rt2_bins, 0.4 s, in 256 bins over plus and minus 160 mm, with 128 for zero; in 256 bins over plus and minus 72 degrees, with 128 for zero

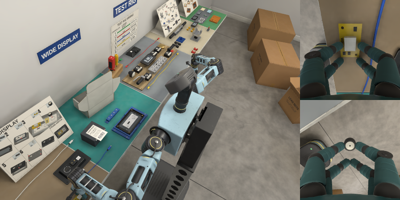R 180 -708 46, 0 0 -100, -45 -89 0, 18, tips 19 -17 131, 19 17 131, -19 7 127, -19 -7 127. L 322 504 18, 0 0 -100, 100 0 0, 27, tips 19 22 131, 19 -21 131, -19 -21 131, -19 21 131. Base. Camera -96 766 1299, 26 -62 -74, -86 -49 11

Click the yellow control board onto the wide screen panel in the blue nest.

0 128 128 128 128 128 128 247 128 128 128 128 128 128 128 128 128 128 128 128 128 128 128 128 128 128 245 128 124 128 128 131 128 128 131 128 128 125 128 128 128 128
